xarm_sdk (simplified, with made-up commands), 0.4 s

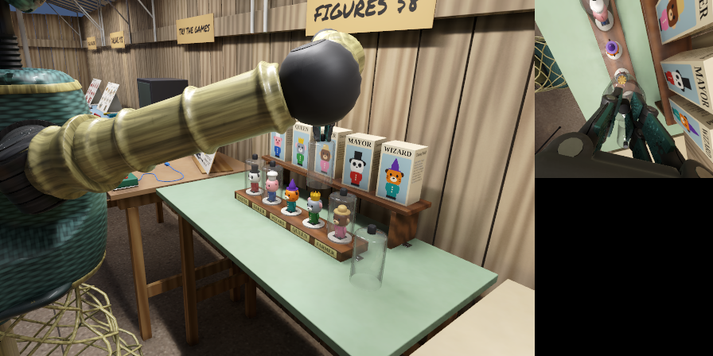R 746 -217 313, 0 -2 -100, 86 -51 1, 16. Base. Camera 94 -955 505, 51 80 -32, 85 -53 2
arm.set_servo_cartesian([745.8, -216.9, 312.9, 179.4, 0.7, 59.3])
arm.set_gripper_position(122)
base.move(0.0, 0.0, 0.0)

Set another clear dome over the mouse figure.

arm.set_servo_cartesian([742.7, -210.3, 271.8, 179.8, 0.3, 59.2])
arm.set_gripper_position(60)
base.move(0.1, 0.0, 0.0)
